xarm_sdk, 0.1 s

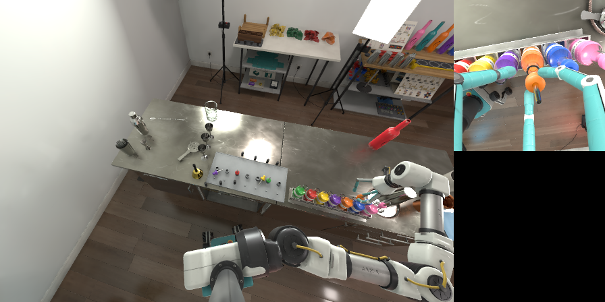R 165 -745 243, 0 0 -100, -91 -42 0, 36, tips 0 -29 199, 19 10 202, -20 11 202. Base. Camera 35 -26 1148, 49 -8 -87, -17 -98 -1
arm.set_servo_cartesian([164.7, -745.0, 242.7, 179.8, -0.1, -65.1])
arm.set_gripper_position(174)
arm.move_thumb(0.0, -28.9, 199.2)
arm.move_index(19.1, 10.1, 202.1)
arm.move_middle(-19.6, 10.7, 202.2)
base.move(0.0, 0.0, 0.0)

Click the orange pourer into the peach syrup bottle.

arm.set_servo_cartesian([165.3, -744.9, 240.8, 179.2, 0.0, -65.1])
arm.set_gripper_position(102)
arm.move_thumb(0.0, -29.1, 198.8)
arm.move_index(16.4, 9.5, 201.4)
arm.move_middle(-16.2, 10.2, 201.5)
base.move(0.1, -0.1, 0.0)
